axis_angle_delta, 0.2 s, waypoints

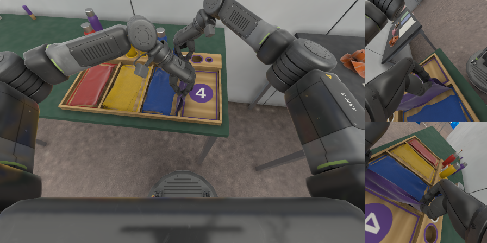R 619 -2 912, 0 1 -100, 12 99 1, 0, tips 15 31 123, 23 47 125, 6 45 124, -10 42 56, -22 42 51. L 428 0 918, 0 0 -100, 12 99 0, 0, tips 16 -35 123, 21 -49 125, 6 -44 124, -10 -43 56, -22 -42 51. Base. Head 0 57. Camera 103 0 1314, 47 0 -88, 0 -100 0

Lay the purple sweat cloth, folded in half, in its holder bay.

right position: -0.2 -1.3 -0.7; rotation: -0.16 0.16 -0.97 2.6; thumb: 0.3 2.9 -1.2; index: -0.4 -1.4 -0.7; middle: -0.2 -1.2 -0.8; ring: 0.1 0.0 0.0; little: 0.1 -0.1 0.1
left position: -0.1 -1.2 -0.7; rotation: -0.07 -0.08 -0.99 2.7; thumb: 0.3 -2.6 -1.1; index: -0.2 1.5 -0.7; middle: -0.3 1.1 -0.7; ring: 0.0 0.0 0.0; little: 0.1 0.1 0.1
base: 0.0 -0.1 0.0
